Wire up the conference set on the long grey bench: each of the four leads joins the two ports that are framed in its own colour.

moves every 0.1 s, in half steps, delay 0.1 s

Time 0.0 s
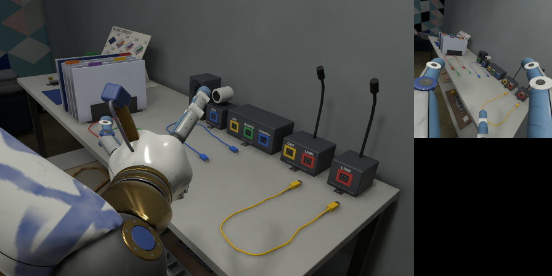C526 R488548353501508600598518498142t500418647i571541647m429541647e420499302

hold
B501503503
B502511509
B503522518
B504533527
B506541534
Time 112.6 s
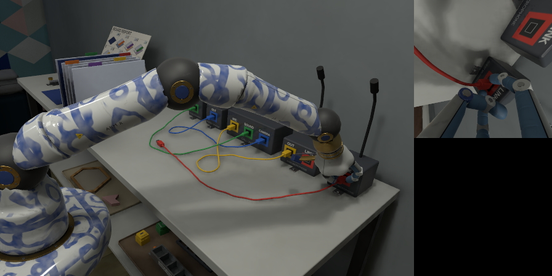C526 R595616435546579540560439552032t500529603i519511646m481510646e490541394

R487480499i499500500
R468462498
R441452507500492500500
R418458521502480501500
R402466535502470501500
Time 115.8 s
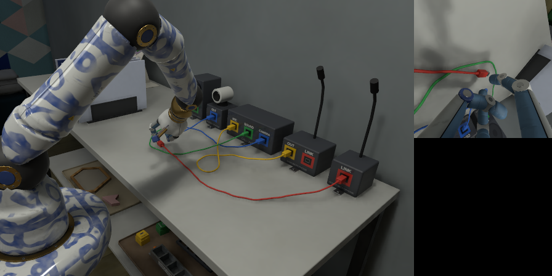C526 R469616491464576554458435563031t500528603i518511646m482510646e469516398

R493516519
R490526520
R494534513
R496532507
R499526502
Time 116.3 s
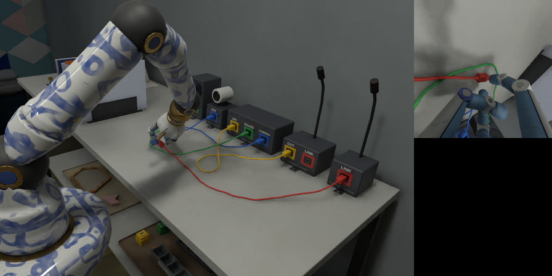C526 R467621494464576554458435563031t500528603i518511646m482510646e472519402

R500516500
R500508500
hold
hold
hold
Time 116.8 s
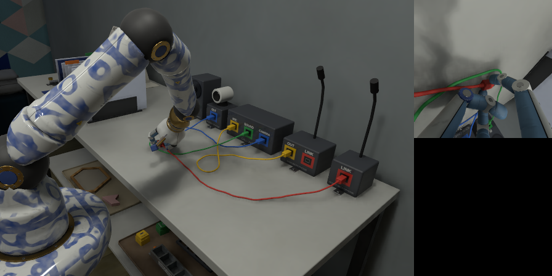C526 R467625495464576554458435563031t500529603i518511646m482510646e474522403

hold
Ri491495501m509495501
Ri482490492m518490492
Ri481489490m519489490
Ri480489487m521490487
Ri478492487m522493487
Ri477495487m523496487
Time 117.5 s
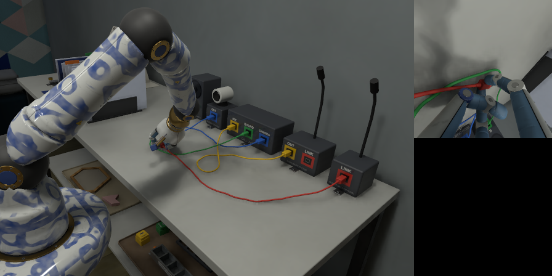C526 R467625495464576555458435563021t500529603i513503645m487503645e474522403

hold
hold
Rt500500499
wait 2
R505480496
R511456493
R531440484500506500500
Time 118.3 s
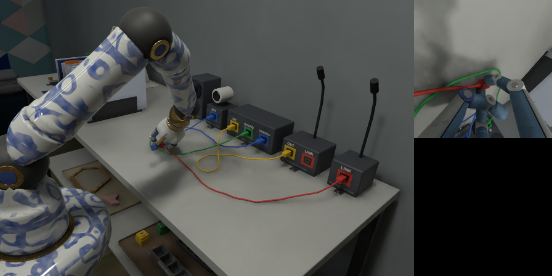C526 R467623494464576554459435563021t500528602i513503645m487502645e473521402

R556436472500516500500e467460467
R579444458502530501500e469462459
R592458452503540499500
R600472447503548499500
R603480447503550499500
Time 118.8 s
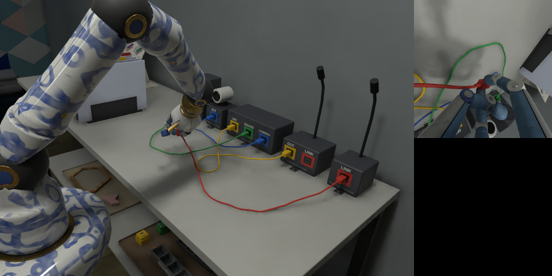C526 R484609486476575561472434570020t500528602i513503645m487502645e466511393

R604486448503550499500
R601492448502550501500
R601494448501550498500
R604496448501552498500
R603500449501550498500
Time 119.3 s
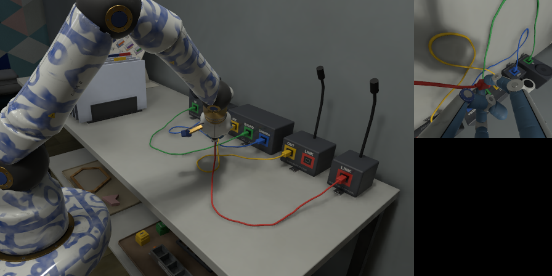C526 R514605472507574567507433574021t500528602i513503645m487502645e464509385

R604504448501550498500
R605506450502550497500
R605508453502550497500
R606512456499548497500
R602514458499544497500
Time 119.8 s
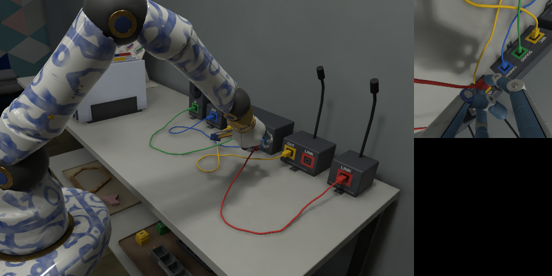C526 R543607459537573557539432562020t500528602i513503645m487502645e467511385

R594518467499536497500
R583522474499526497500
R562524488
R544522497501504498500
R527518503
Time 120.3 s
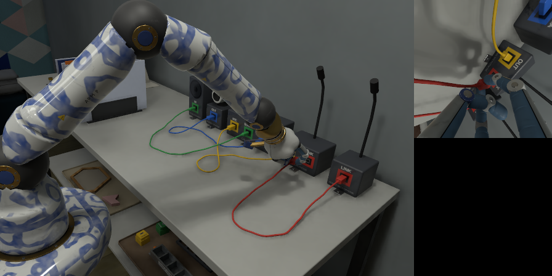C526 R567612450552573544554432549021t500528602i513503645m487502645e474519394

R513510506
R504504505
hold
hold
hold
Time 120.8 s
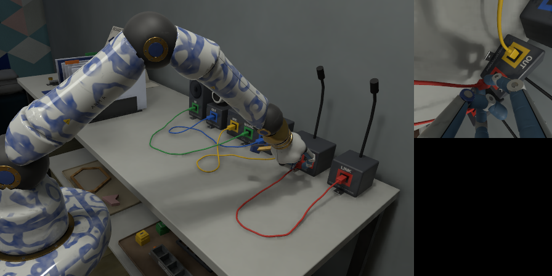C526 R571615451553572544554431548020t500528602i513503645m487502645e478523395

R501502506
R501506513501500503500
R503506514
R504504512
R505502508
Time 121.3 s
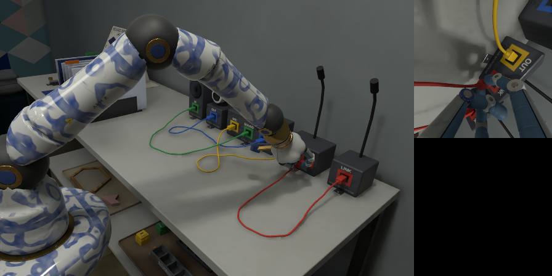C526 R572616453552573545555432548021t500528602i513503645m487502645e478524397

R506502509
R509500508
R509498508
R511498509
R511500512
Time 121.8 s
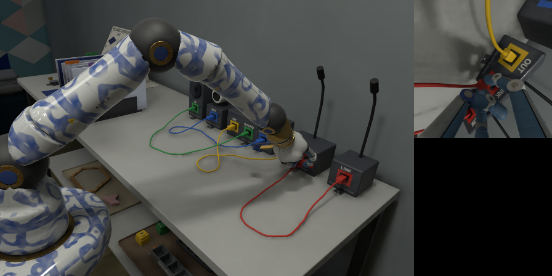C526 R574616455552573544555432548020t500528602i513503645m487502645e479526399

R515500514
R518498516
R520500517
R520500517
hold
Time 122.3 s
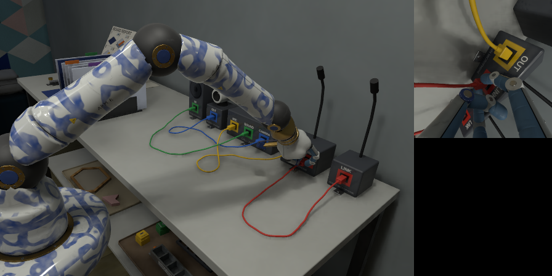C526 R577616458552573544555432548021t500528602i513495642m488495641e480528403

R510504511
R502504504502500501500
R495506497
R492506495
R492504495
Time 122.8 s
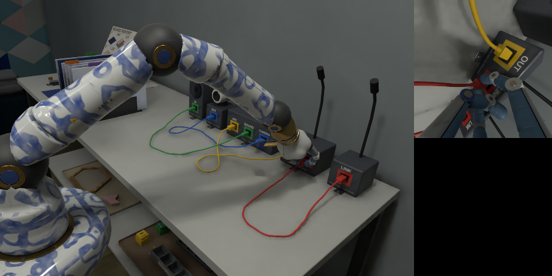C526 R577616458551573545555432548021t500528602i513497643m488496642e480528403

R495502497
hold
hold
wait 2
R504500505
R511498509
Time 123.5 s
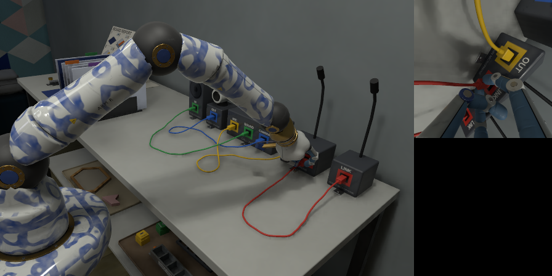C526 R576616457551573545555432548020t500528602i513500644m488499644e480527401

R515498514
R516498515
R513496513
R510496511
hold
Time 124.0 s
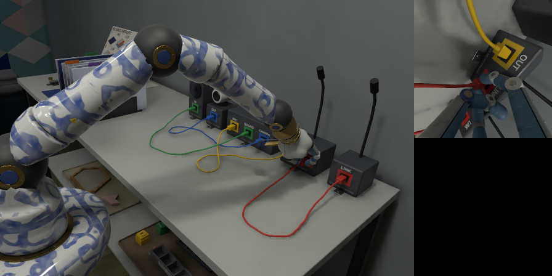C526 R577615458551573545555432548022t500528602i514494642m488494641e480529404

hold
R509506508
R511512509
R510512511
hold
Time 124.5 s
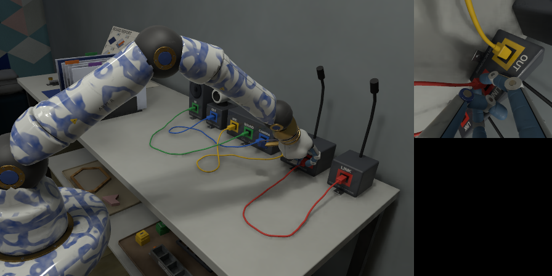C526 R578616459551573545555432548022t500528602i513494641m488493641e480529404

R506500509e500506512
R506494509e496502514
R506494509
hold
R506504509
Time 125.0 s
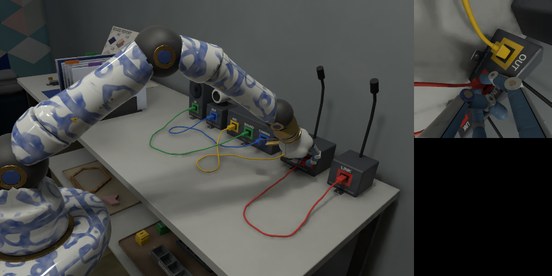C526 R578615459551574545555432548022t500528602i513494641m487493641e480529405

R507510507
R507512507
R506510509
R506506509
R506502509
hold
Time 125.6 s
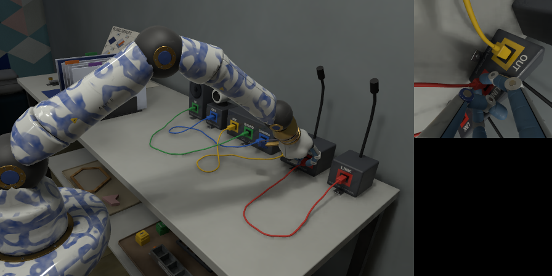C526 R578616459551573545555432548022t500528602i513494641m488494641e480530405

R506502509
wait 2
R499504502
R492504497
R492504495
R492504495
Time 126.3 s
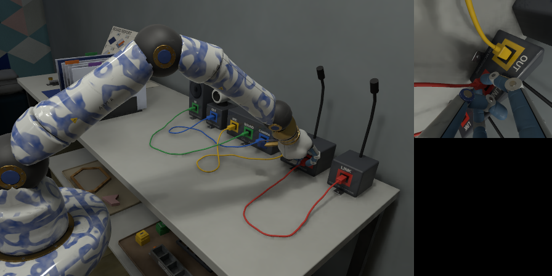C526 R577616458552573545555432548021t500528602i513497643m487496643e480529404

R493502496
hold
hold
hold
Ri497502497m503502498
Ri510506499m490506499
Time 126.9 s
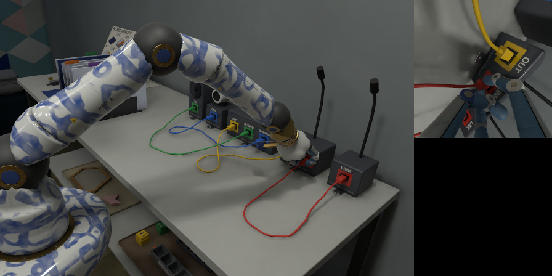C526 R576616457552573545555432548020t500528602i513502644m487501644e479528403

hold
Ri510505498m490505498
Rt500500501i505504501m496504501
Ri499503503m501503503
Ri496502504m504502504
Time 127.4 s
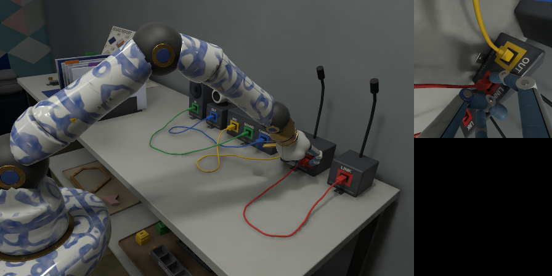C526 R576616457551573545555432548036t500528602i523509643m476508643e479528403

Rm505501502
Ri497500501m504501501
hold
hold
R491482492
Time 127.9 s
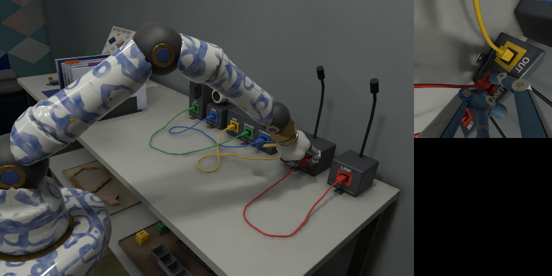C526 R576616457551573545555432548031t500529603i519510647m482510647e479528403

R480464483
R464446470
R454438461
R443432452
R439434447
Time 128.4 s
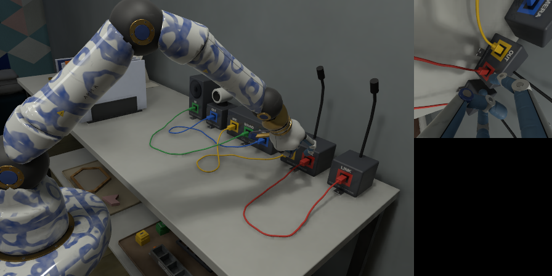C526 R568604450552573545555431548031t500529603i519510647m482510647e472517397

R439440447
R447450452
R457464463
R468474472
R480484483
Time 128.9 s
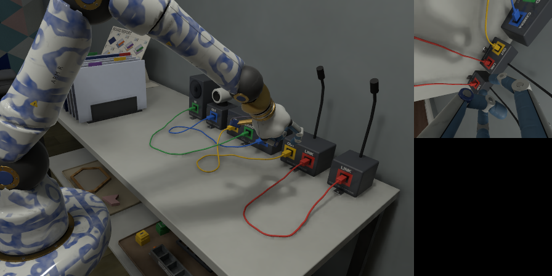C526 R554590438552573545555431548031t500528603i519510647m482510647e455504388

R489492491
hold
R498498499
hold
hold
hold
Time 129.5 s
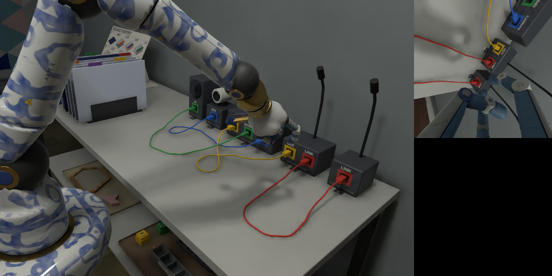C526 R552589436551573545555432548031t500529603i519510647m482510647e452502387

hold
hold
hold
hold
hold
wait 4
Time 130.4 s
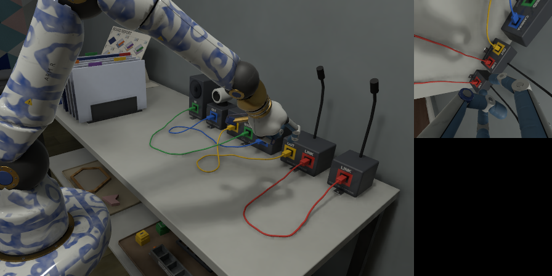C526 R552589436551573545555432548031t500528603i519510647m482510647e452502387

hold
hold
hold
hold
hold
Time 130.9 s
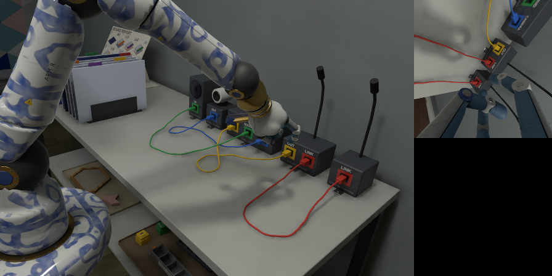C526 R552589436551573545555432548031t500529603i519510647m482510647e452502387

done
